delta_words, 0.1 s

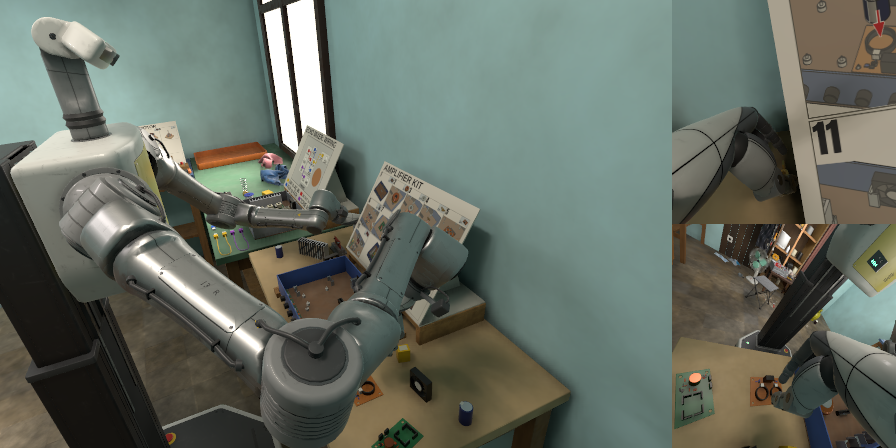R 38 560 567, 0 100 1, -99 0 13, 6, tips 16 34 135, 17 66 135, 7 47 80, -11 43 71. L 69 662 1150, 30 92 -26, -78 8 -62, 20, tips 14 -25 134, 17 -76 135, 6 -47 80, -11 -43 71. Base. Camera 684, -4 44 90, 100 8 0

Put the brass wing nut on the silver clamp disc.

R right 0 open 1t499500499i499500500m500500500r500500501 L left 4 away 7 tipaway 3 cw 2 tipleft 2 open 1t500501500i500500500m500500500r500500500
